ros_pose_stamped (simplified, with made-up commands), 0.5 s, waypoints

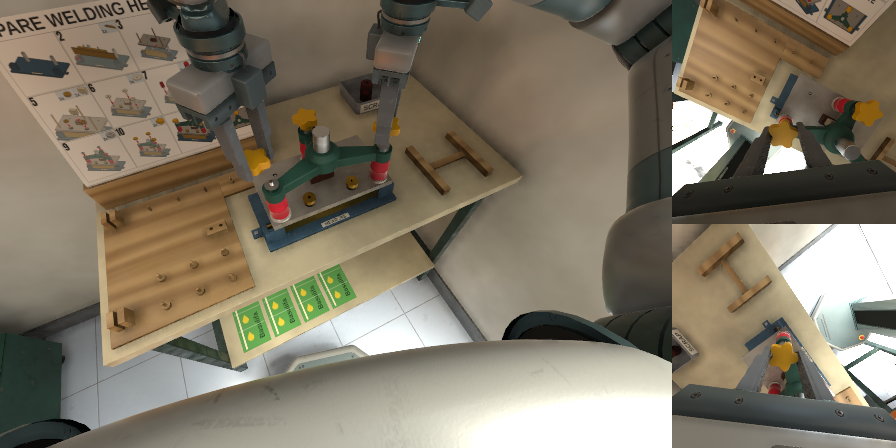R 516 -187 207, 0 0 -100, -87 49 0, 47. L 471 50 214, 0 1 -100, 77 -64 0, 47. Base. Camera 124 -15 549, 51 -10 -85, -20 -98 0
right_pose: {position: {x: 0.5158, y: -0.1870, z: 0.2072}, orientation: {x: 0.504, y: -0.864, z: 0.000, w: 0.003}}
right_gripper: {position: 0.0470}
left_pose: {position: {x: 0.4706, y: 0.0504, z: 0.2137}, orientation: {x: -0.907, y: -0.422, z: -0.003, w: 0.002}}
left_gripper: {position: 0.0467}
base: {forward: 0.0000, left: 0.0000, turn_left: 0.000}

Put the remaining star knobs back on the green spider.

right_pose: {position: {x: 0.5157, y: -0.1872, z: 0.2061}, orientation: {x: 0.504, y: -0.864, z: 0.000, w: 0.002}}
right_gripper: {position: 0.0370}
left_pose: {position: {x: 0.4594, y: 0.0336, z: 0.2033}, orientation: {x: -0.808, y: -0.589, z: -0.001, w: 0.001}}
left_gripper: {position: 0.0367}
base: {forward: 0.0000, left: -0.0004, turn_left: 0.000}
